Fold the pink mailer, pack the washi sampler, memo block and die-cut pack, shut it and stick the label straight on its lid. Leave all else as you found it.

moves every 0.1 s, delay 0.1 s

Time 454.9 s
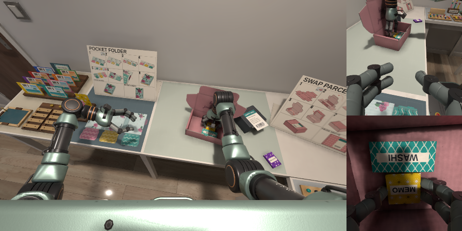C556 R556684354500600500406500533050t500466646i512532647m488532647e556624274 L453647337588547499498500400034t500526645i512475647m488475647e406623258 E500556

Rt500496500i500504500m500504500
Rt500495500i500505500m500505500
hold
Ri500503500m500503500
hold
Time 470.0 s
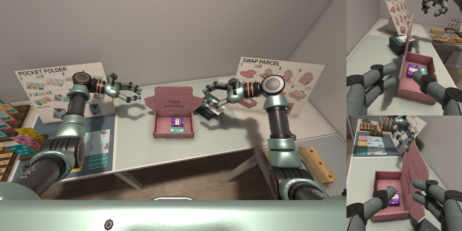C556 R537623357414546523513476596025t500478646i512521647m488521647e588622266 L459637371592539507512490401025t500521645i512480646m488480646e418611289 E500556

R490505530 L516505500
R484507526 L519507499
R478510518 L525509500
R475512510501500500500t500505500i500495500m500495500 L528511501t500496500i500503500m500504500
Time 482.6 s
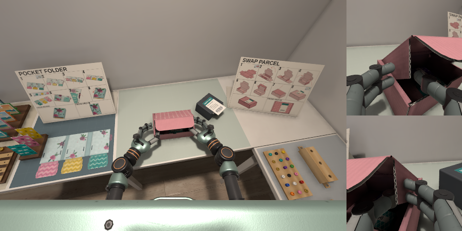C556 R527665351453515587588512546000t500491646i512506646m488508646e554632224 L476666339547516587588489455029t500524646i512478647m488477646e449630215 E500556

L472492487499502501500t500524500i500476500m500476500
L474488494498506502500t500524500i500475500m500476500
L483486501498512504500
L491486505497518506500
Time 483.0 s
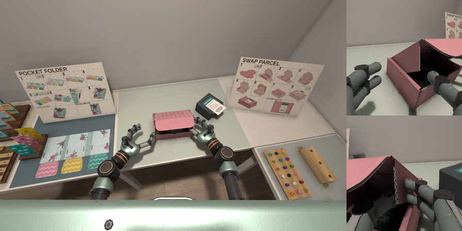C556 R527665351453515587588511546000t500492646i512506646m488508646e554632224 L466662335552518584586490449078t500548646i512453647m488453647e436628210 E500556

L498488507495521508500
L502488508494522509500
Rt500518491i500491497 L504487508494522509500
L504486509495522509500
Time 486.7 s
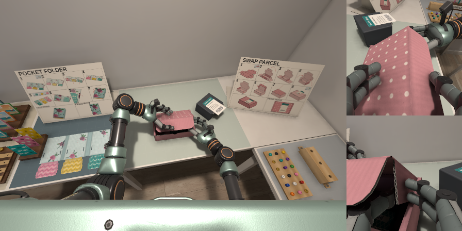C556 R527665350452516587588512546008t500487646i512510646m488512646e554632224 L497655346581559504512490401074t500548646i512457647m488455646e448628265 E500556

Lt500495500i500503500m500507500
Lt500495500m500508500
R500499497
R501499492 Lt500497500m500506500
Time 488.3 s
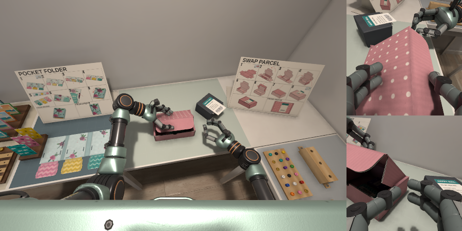C556 R543661343440516578575477562008t500487643i512512645m488512645e578629220 L497655346581559504512490401072t500547645i512459647m488457647e448628265 E500556

R499490517516483475500t500494503i500505502m500505502
R499490516516483476500
R498490517516483476500
R498490517516483476500
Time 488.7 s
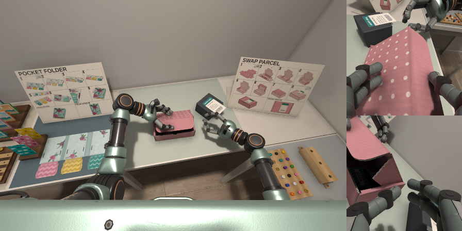C556 R543657350428522566543440567011t500486645i512514646m488513646e583630233 L497655346581559504512490401072t500547645i512459647m488457647e448628265 E500556

R498490517516483475500
R498490516516483475500
R496491516515484476500
R494492516515483476500
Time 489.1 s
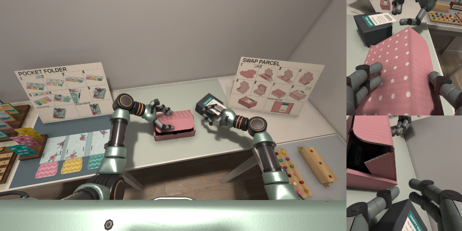C556 R542654356424535554502417556014t500484646i512515646m488515646e584629245 L497655346581559504512490401072t500547645i512459647m488457647e448629264 E500556

R489495518513481476500
R481498522508478477500
R474501525504476477500
R470504526503476477500
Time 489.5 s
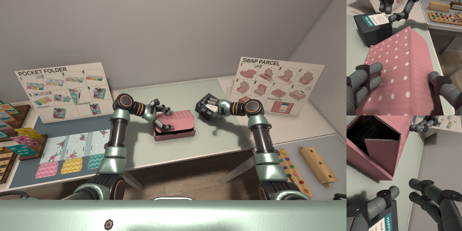C556 R538653364425552541461415536014t500484646i512515646m488515646e578627261 L497655346581559505513490401072t500547645i512459647m488457647e448629265 E500556

R469506524503476477500
R468505524503475477500
R468505523503476477500
R470506521503478478500
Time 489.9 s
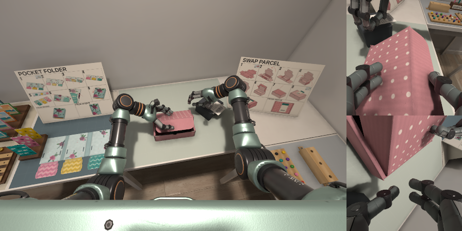C556 R526656375435574518427433512014t500484646i512515646m488515647e562617284 L497655346581559504512490401072t500547645i512459647m488457647e448629264 E500556

R469509517503480480500
R468518509502486486500
R467526501502492491500
R471528495503497496500
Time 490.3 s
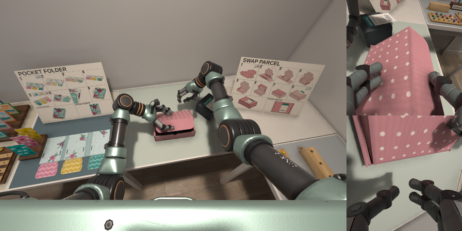C556 R513661382454589505412455487014t500484646i512515646m488515647e549601299 L497655346581559504512490401072t500547645i512459647m488457647e448629264 E500556

R479525492504499499500
R489522490
R497516491
hold
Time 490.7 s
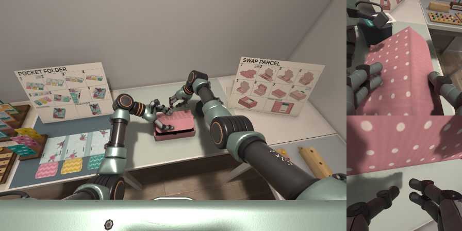C556 R504672380457590507411459482014t500484646i512515646m488515647e543600299 L497655346581559505512490401072t500547645i512459647m488457647e448629264 E500556

hold
R500499498
hold
hold
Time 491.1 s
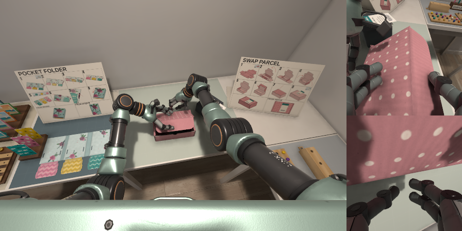C556 R504674379457590507411459482014t500484646i512515646m488515647e543601298 L497655346581559505512490401072t500547645i512459647m488457647e448629264 E500556

hold
R501498498
hold
hold
hold
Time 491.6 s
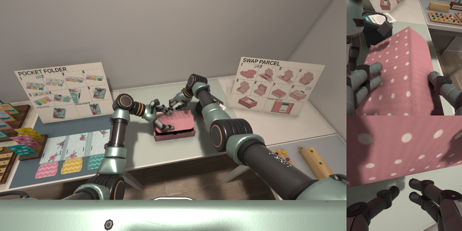C556 R504674379457590507411459483014t500484646i512515646m488515647e543602298 L497655346581559504512490401072t500547645i512459647m488457647e448629264 E500556

R501498496498500500500 L501502497503499500500t500499500m500501500
R501498493497500500500 L501504495507499501500i500501500
L501504496509499501500t500493500i500505500m500505500
R500499496499500500500 L501504498510500502500
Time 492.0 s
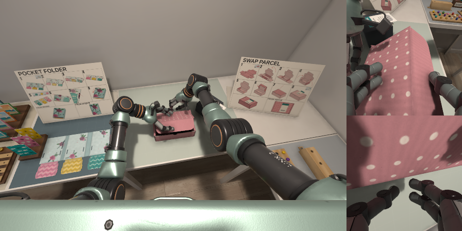C556 R504674377457590505411458484014t500484646i512515646m488515647e543601298 L498656345581559509513496401072t500547645i512459647m488457647e449629261 E500556

L500504499510500502500t500493500
R500498499 L500504500510500502500t500494500i500504500m500506500
L500505500510500501500t500494500i500504500m500507500
L500505500511500501500i500504499m500506499
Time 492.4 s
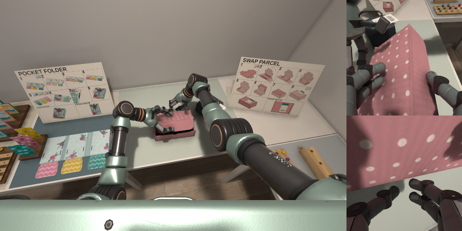C556 R504674377457590504411458484014t500484646i512515646m488515647e543601298 L497657345579559517513510401062t500542645i512464647m488461647e450631257 E500556

L500506500512499502500t500494499i500504499m500506499
L500506500512499502500t500493499i500504499
L501505500510500502500i500503500m500505500
L501504500508500501500t500495500
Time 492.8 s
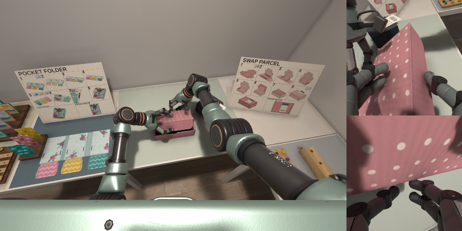C556 R504674377457590504411458484014t500484646i512515646m488515647e543601299 L497660346578557526513526404055t500538645i512468646m488465646e451632252 E500556

L500504500507500501500
L500504500507500501500t500493500i500504500m500507499
L500503500505500501500t500492499m500507499
L501504499t500491499i500505499m500508499
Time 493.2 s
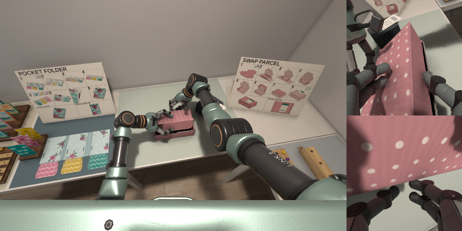C556 R504674377457590504411458484014t500484646i512515646m488515647e543601299 L497661346577555531513535407050t500536645i512471646m488467646e451632248 E500556

L501504498t500490499i500505499m500509499
L500505498501500500500t500490499i500505499m500510499
L501507497501500500500t500489498i500505499m500512498
L501510496m500513498
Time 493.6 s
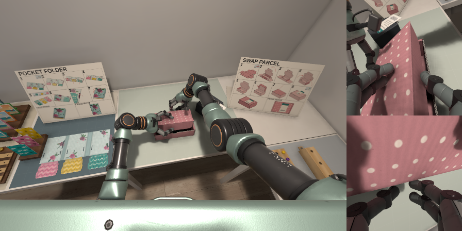C556 R504674377457590504411458484014t500484646i512515646m488515647e543601299 L498662346577554533512537408044t500533645i512476645m488467646e452632247 E500556

L501512495t500490498i500503500m500514498
R501497499t500496500i500504501m500505500 L501511495498500500500t500492499m500511499
R504487503t500493500i500509500m500507500 L499508493495500499500t500498500i500499500m500504500
R509475506i500510500m500507500 L498504491491500497500t500502500i500498500m500499500
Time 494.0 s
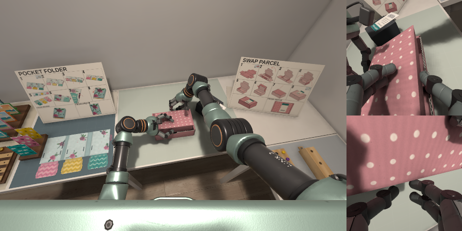C556 R504673377457590504411458484017t500482646i512516647m488517647e543601299 L498665344577554533513538408041t500531645i512480645m488466647e452632245 E500556

R520465504500500503500i500507500 L497502490489501497500t500503500i500496500m500499499
R531467495499501507500i500502500 L498500490489501496500t500504500i500495500m500499499
R541476484499503512500i500499500 L499502491486500497500t500502500
R547486474498505517500i500498500 L500504492482500497500t500501500m500503500
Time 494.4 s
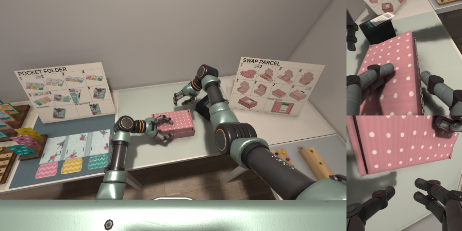C556 R514660377451587504413452485029t500477646i512524647m488522647e547605296 L497666340580554525513524404050t500534645i512476645m488460647e450633246 E500556

R548493469498505520500 L501505494482500498500m500505500
R549494469498505521500 L500506495484500498500
R547494470498504521500 L500506497490500499500m500507500
R547494469497505521500 L500505497495500499500m500508499
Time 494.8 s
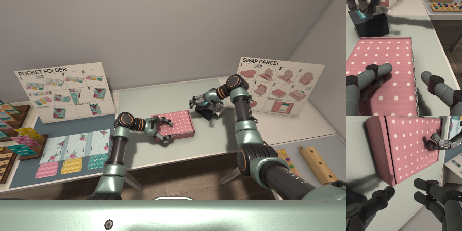C556 R532657366430571507429430492028t500477646i512522647m488522647e566618283 L497668339582556513514503401051t500535645i512474645m488459647e447632251 E500556

R546494470497505520500 L500504497
R546495470498505520500 L500505497m500508499
R547496470498505521500 L500502497m500508500
R546497470498505521500 L499499497m500509500
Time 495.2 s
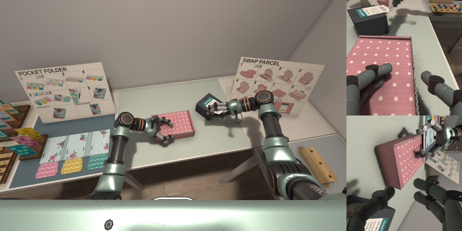C556 R551654353413549511451413499028t500477646i512522647m488522647e586621270 L497668339582555513514502401050t500535645i512474645m488461646e447632252 E500556

R542502472498505519500 L500495497
R537511475498504517500 L498492500t500496500i500501502m500506500
R522521484499502511500 L492489507502500499500t500488500i500509502m500509500
R508528493 L484488514504500498500m500512500
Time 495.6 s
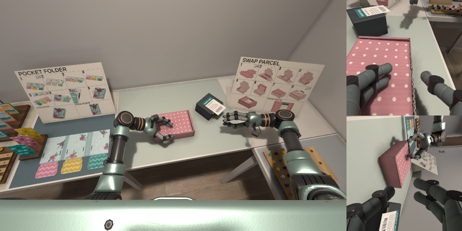C556 R568657343405526516475403504028t500477646i512522647m488522647e599618261 L496666339582556512514500401045t500533645i512474646m488469646e447632252 E500556

R499526498 L477487520506501498500t500488500i500511500m500511500
R497520499 L475486523507501498500t500488500i500506500m500511500
R498510499 L478487520506500498500t500498500i500501500m500500501
L481488516505500498500t500493498i500507498m500505499
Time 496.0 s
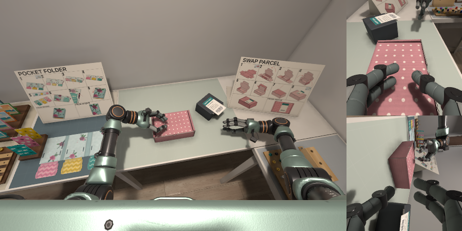C556 R569667342404524516476403504028t500477646i512522647m488522647e596618266 L488661347584552516513509401018t500518645i512484647m488481646e440631257 E500556

L486490511504500498500t500497500i500502500m500503500
L489492509504500499500m500505500
L494496505m500504501
Lt500491496i500508497m500507497
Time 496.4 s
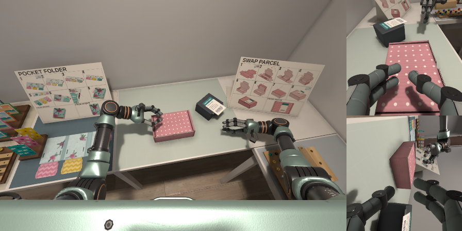C556 R568667342404524516476403504028t500477646i512522647m488522647e596618267 L483658353585550518513514402012t500515645i512487646m488484646e434629262 E500556

Lt500500501i500500501m500502500
Lt500501501i500499500
hold
hold
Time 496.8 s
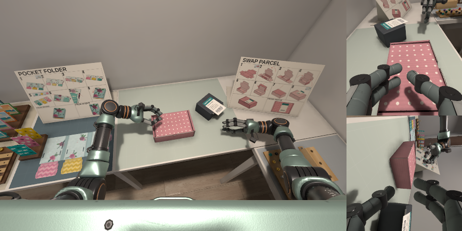C556 R568667342404524516476403504028t500477646i512522647m488522647e596618267 L483657353585550519513514402009t500513645i512488646m488487646e433629262 E500556

R499499499
hold
R499499500
hold
R499499499
hold
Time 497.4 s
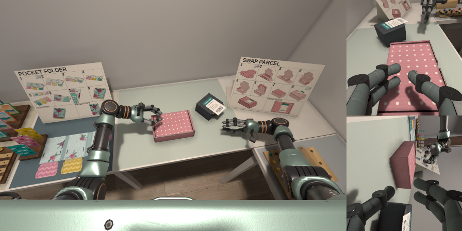C556 R568667342404524516476403504028t500477646i512522647m488522647e596618267 L483658353585550519513514402010t500514646i512487646m488487647e433629262 E500556

L499499499 B503498501
B512490503
B525480506
B536472509
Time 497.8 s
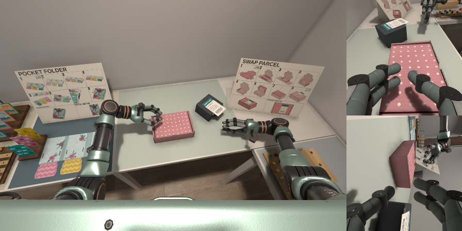C556 R569666343404525516476403503028t500477646i512522647m488522647e596618268 L483657354585549519513514402010t500514646i512487646m488487647e434629263 E500556

B543466511
B545465511
B541468510
B532475508
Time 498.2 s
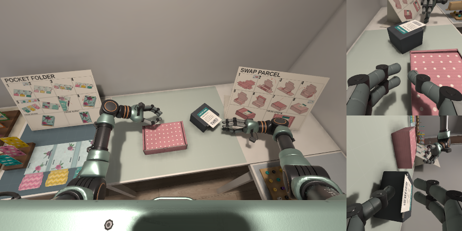C556 R568668342404524515476403504028t500477646i512522647m488522647e593618264 L482658353585550518513513402010t500514646i512487646m488487647e431629259 E500556

B520483505
hold
R497496496501501500500
hold
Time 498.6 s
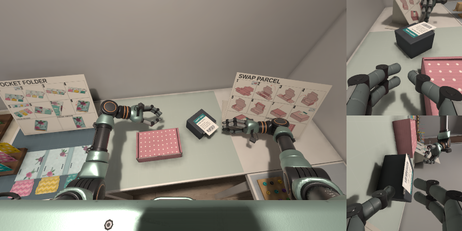C556 R568667341404524515476403504028t500477646i512522647m488522647e595618265 L482658352585550518513514402010t500514646i512487646m488487647e432629260 E500556

hold
hold
hold
hold
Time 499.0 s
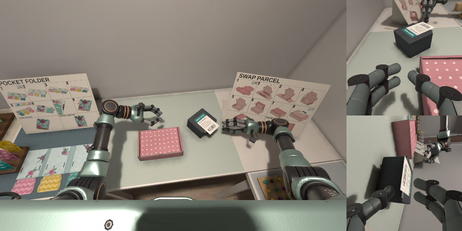C556 R568667342404524516476403504028t500477646i512522647m488522647e596618267 L483658353585550519513514402010t500514646i512487646m488487647e434629262 E500556

hold
hold
hold
R487502500t500501500i500499500m500499500
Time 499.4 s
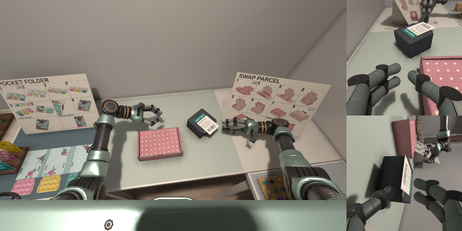C556 R568667342404524516476403504028t500477646i512522647m488522647e596618267 L483657353585550519513514402010t500514646i512487646m488487647e433629262 E500556

R476505502t500503499i500498499m500498499
R474505502t500501500i500499500m500499500
R480503501t500504500i500496500m500496500
R487502500t500504500i500496500
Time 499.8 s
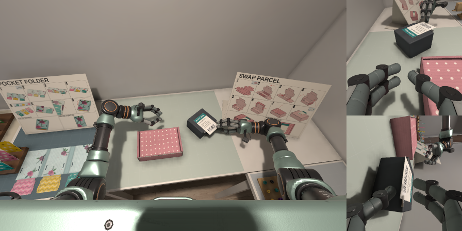C556 R560669343404524516476403504026t500478645i512521646m488521646e592620266 L482658353585550519513514402010t500514646i512487646m488487647e433629262 E500556

R492501500t500505500i500495500m500496500
R495500500t500505500i500495500m500495500
R496499500t500504500i500496500m500495500
R497499499t500504500i500495500m500495500
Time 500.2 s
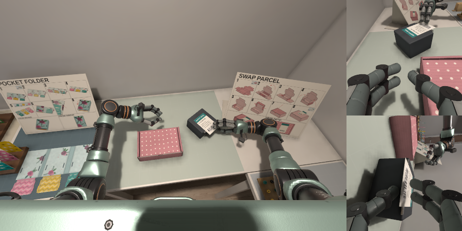C556 R557670343404524516476403504015t500484645i512516646m488516646e590621266 L482658353585550519513514402010t500514646i512487646m488487647e433629262 E500556

Rt500505500i500495500m500495500
Ri500495500m500495500
Rt500504500i500495500m500495500
Rt500505500i500495500m500495500
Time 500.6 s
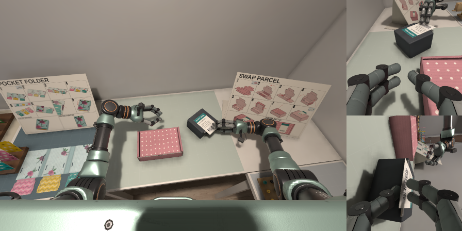C556 R556670343404524516476403504005t500489645i512511647m488511647e590621265 L483658353585550519513514402010t500514646i512487646m488487647e433629262 E500556

Ri500495500m500495500
Ri500498500m500498500
Rt500503498i500497498m500497498
Rt500507496i500494497m500495497
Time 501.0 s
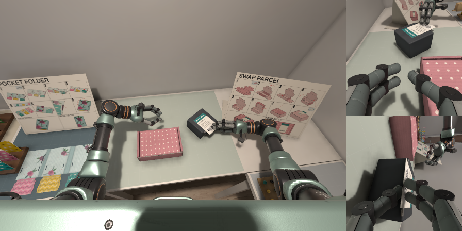C556 R557670343404524516476403504000t500491646i512508647m488508647e590621265 L482658353585550519513514402010t500514646i512487646m488487647e433629262 E500556

Rt500510494i500492496m500493496
hold
Rt500509496
Ri500492497
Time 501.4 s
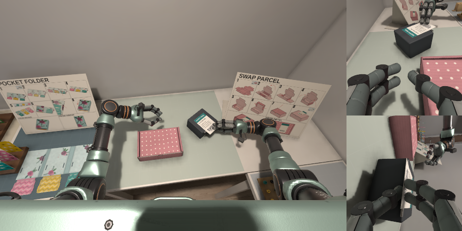C556 R556670343404524516476403504000t500493644i512507646m488506646e590621265 L483658353585550519513514402010t500514646i512487646m488487647e433629262 E500556

R500497499m500494498
R500495499
R500492499
R500489498t500506497i500495498m500495498
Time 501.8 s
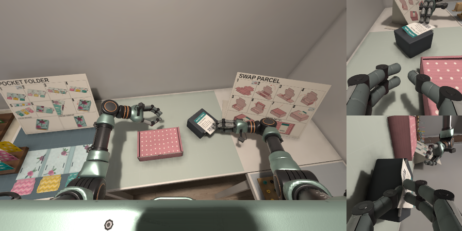C556 R556669344404524516477403504000t500494644i512506646m488506646e590621265 L483658353585550519513514402010t500514646i512487646m488487647e433629262 E500556

R502481497t500502499i500499499m500498499
R503471496t500499500i500502500m500501500
R504460495t500497500i500504500m500503500
R501455493500500500500t500496500i500505500m500504500
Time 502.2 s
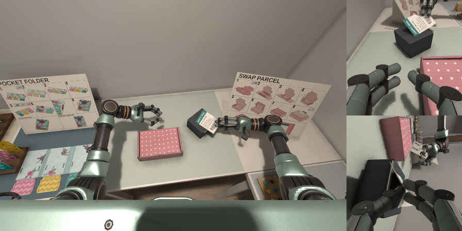C556 R557660343404524516476403504000t500494644i512506646m488506646e593622260 L482658353585550518513514402010t500514646i512487646m488487647e433629262 E500556

R489460497499504500500t500495500i500505500m500505500
R474467502498510499500t500491501i500507501m500507501
R460478507498514499500t500491501i500506501
R452485510498515499500t500491501
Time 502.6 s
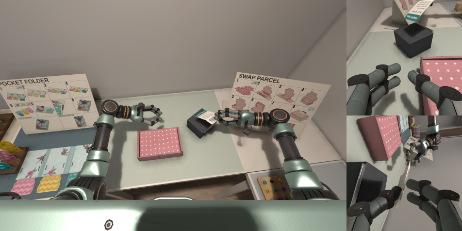C556 R551645343407526524475404508009t500487645i512512646m488512646e598622251 L482658353585550518513514402010t500514646i512487646m488487647e433629262 E500556

R450490512497516500500t500494501
R451490512497516499500m500502500
R451490512498516499500
R454490511498515499500m500501500
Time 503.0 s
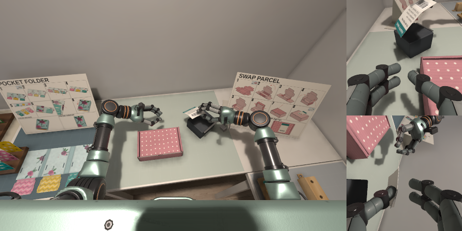C556 R531640349415529544477404517019t500479646i512515646m488515646e585629244 L482658353585550519513514402010t500514646i512487646m488487647e433629262 E500556

R461492509498513499500t500501500
R467493508498512499500t500502500
R475495506498509499500
R482496504499506499500t500503500
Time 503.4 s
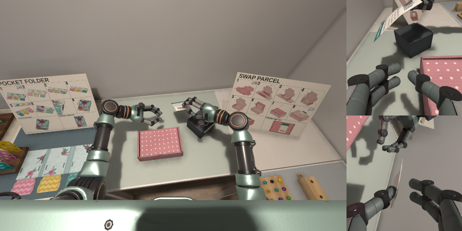C556 R516638354425531558480405524018t500480646i512515646m488516646e562633242 L483658353585550519513514402010t500514646i512487646m488487647e434629262 E500556

R490498501
R497499500500501500500t500502500
hold
R501499499t500501500
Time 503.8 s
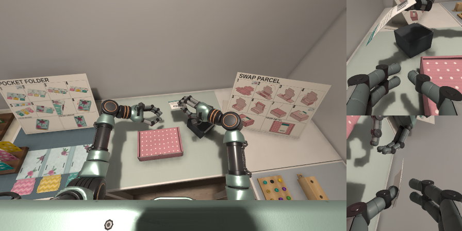C556 R512637355427532561480405526016t500483646i512515646m488516646e553633241 L483658353585550519513514402010t500514646i512487646m488487647e434629262 E500556

hold
hold
hold
B494504499
B483512497
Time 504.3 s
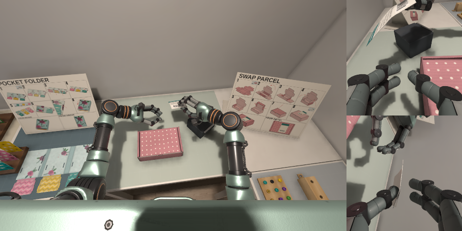C556 R512637355427532560480405526015t500484646i512515646m488516646e553633241 L483658353585550519513514402010t500514646i512487646m488487647e434629262 E500556

B470521494
B459528492
B452533492
B451535492
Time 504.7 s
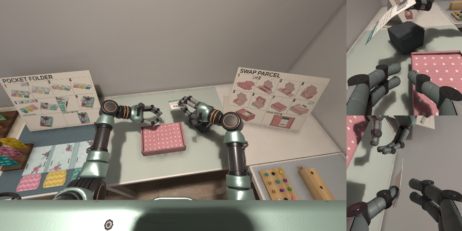C556 R512637353427532560480405526015t500484646i512515646m488516646e551633239 L482658352585550518513514402010t500514646i512487646m488487647e432629260 E500556

B455532492
Rt500499499 B461527492
B473519494
B485510497
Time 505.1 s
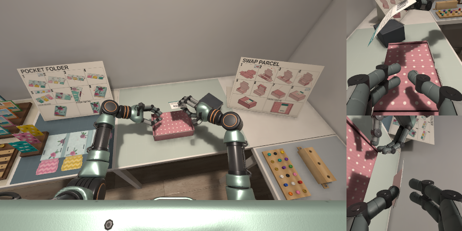C556 R513637356427532561480405525015t500484646i512515646m488516646e554633243 L483657354585549519513514402010t500514646i512487646m488487647e435629264 E500556

hold
hold
hold
Rt500500501
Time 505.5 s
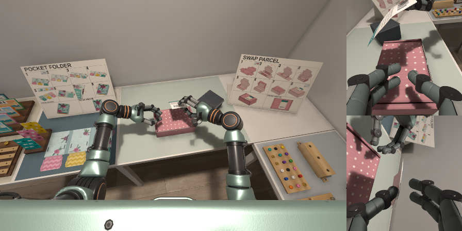C556 R513637355427532561480405526016t500483645i512515646m488516646e553633242 L483658353585550519513514402010t500514646i512487646m488487647e434629263 E500556

hold
hold
hold
Rt500501500
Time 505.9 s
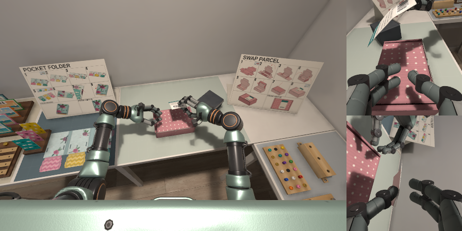C556 R512637355427532560480405526016t500483646i512515646m488516646e553633241 L483657353585550519513514402010t500514646i512487646m488487647e434629262 E500556

hold
hold
hold
R500507498 L504501508
